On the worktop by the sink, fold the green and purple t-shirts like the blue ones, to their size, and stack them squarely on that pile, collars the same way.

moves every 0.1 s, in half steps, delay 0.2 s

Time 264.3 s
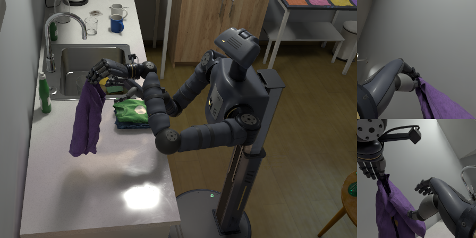C542 R460778590418509443449442564062t515509624i521585625m504586625r487586622l472588609e531847654 L442744567420550466546587519000t516460625i522447626m503452626r487453622l473451610e519768516

R501496497496502500500e494496496 L498498501
hold
hold
hold
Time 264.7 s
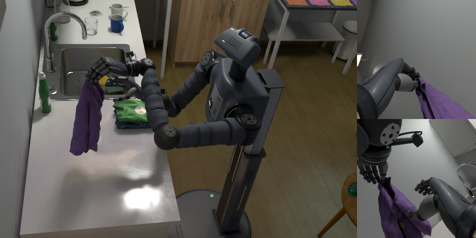C542 R460776589416504446453446570062t515509624i521585625m504586625r487586622l472588609e529846652 L442744568422550463545586521000t516460625i522447626m503452626r487453622l473451610e518767519

L501500502
hold
hold
hold
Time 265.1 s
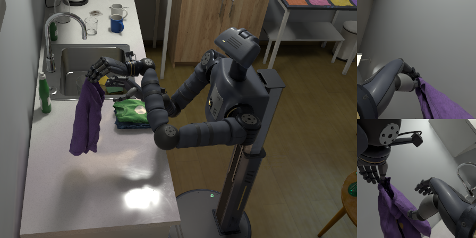C542 R460776589416504446452447570062t515509624i521585625m504586625r487586622l472588609e529846652 L442743568422550463545587521000t516460625i522447626m503452626r487453622l473451610e518767519

hold
hold
hold
hold
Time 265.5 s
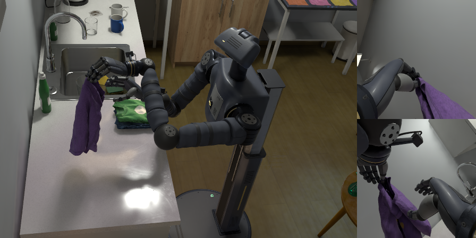C542 R460776589416504446452447570062t515509624i521585625m504586625r487586622l472588609e529846652 L442743568422550463545586521000t516460625i522447626m503452626r487453622l473451610e517767519

hold
hold
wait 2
R498498496t500499500i500501500m500501500l500501500e491496504
R494498492t500498500i500502500m500502500r500502500e483490506
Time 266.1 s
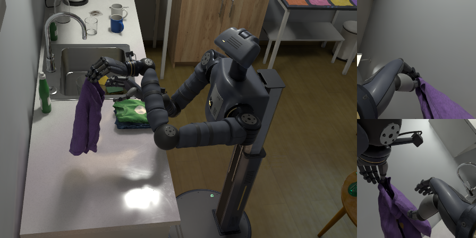C542 R460776589416504446452447570062t515509624i521585625m504586625r487586622l472588609e529846652 L442744568422550463545586521000t516460625i522447626m503452626r487453622l473451610e517767519

R489500487l500502500e478488504
R488500484500498500500t500498500i500502500e477486502
R486498480e470480506
R481498480e463472507
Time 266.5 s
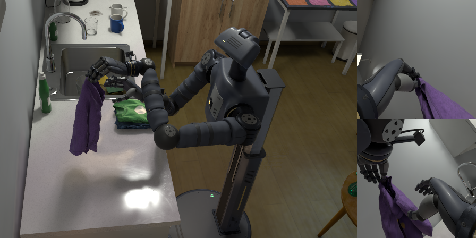C542 R459776587416503446452447570065t515507624i521587625m504587625r487587622l472589609e526844652 L442744568422550463545587521000t516460625i522447626m503452626r487453622l473451610e517767519

R480498481e461470508
R478498482e463470507
R478500482e475478499
R479500484t500501500i500499500r501499500l500499500e488486493
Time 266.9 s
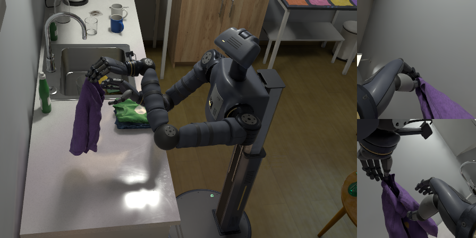C542 R455775583417503445452447570067t515506624i521588625m504587625r487588622l472590609e518839654 L442743568422550463545587521000t516460625i522447626m503452626r487453622l473451610e517767519

R481500485t500506500i500497500m500498500e493492490
R483500488t500502500i500498500r500498500l500499500
R487500491t500506500i500496500m500497500r500495500l500498500
R490500494t500499500i499500500m500499500r500499500l500499500
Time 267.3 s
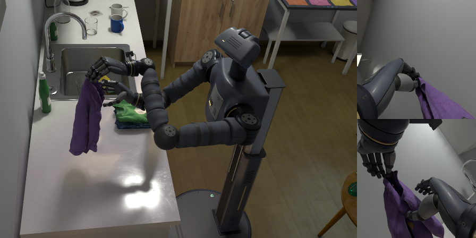C542 R450775580417504445452447569065t515508625i521587625m504587625r488587622l472589609e515835653 L442743568422550463545587521000t516460625i522447626m503452626r487453622l473451610e517767519

Rt500498500i500501500
Rm500501500
hold
hold
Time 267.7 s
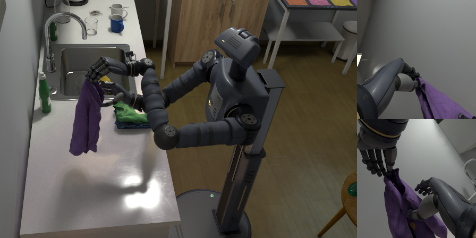C542 R448776578417504445452446569061t515510625i521585625m504585625r488585622l472587609e514834651 L442744568422550463545586521000t516460625i522447626m503452626r487453622l473451610e517767519

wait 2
Rt500501500i500499500r500495500l500495500
Rt501508500i500496500m500498500
Rt500501500i500499500m500499500r500497500l500497500
Rt500509500i500495500m500496500r500497500l500498500
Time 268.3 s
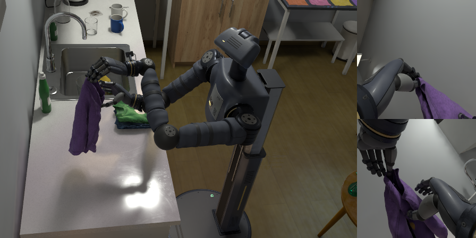C542 R448776578417504445452446569063t515508625i521586625m504586625r488585622l472586609e514835651 L442744568422550463545586521000t516460625i522447626m503452626r487453622l473451610e517767519

Rt500499500i500498500m500498500r500501500l500501500
Rt500505500i500497500r500497500l500497500
Rt500501500i500498500m500498500l500498500
Rt500503500r500495500l500496500
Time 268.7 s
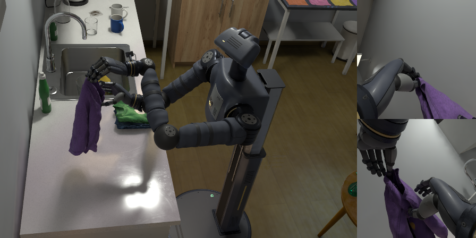C542 R448776578417504445452446569052t515515625i521581625m504583625r488580622l472582609e514835651 L442743568422550463545586521000t516460625i522447626m503452626r487453622l473451610e517767519

Rt501511498i500493499m500496499l500496500
Rt500500499i500499500m500499500r500500499l500499500
Rt500506499i500496500m500497500r500497500l500497500
Rt500512498i500493499m500495499r500496500l500497500
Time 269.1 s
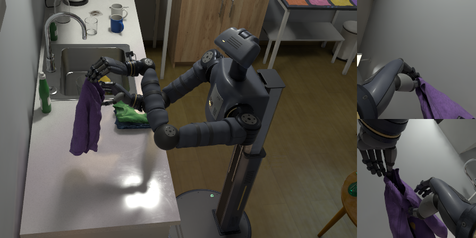C542 R448776578417504445452446569046t515519624i521578625m504580625r488576622l472578609e514835651 L442743568422550463545586521000t516460625i522447626m503452626r487453622l473451610e517767519

Rt501522495i499488498m500493499
Ri499490498m500493499r500497500l501497500
Rt501513497i500492499m500493500r500495500l501495500
Ri500494500m500494500r500495500l500494500
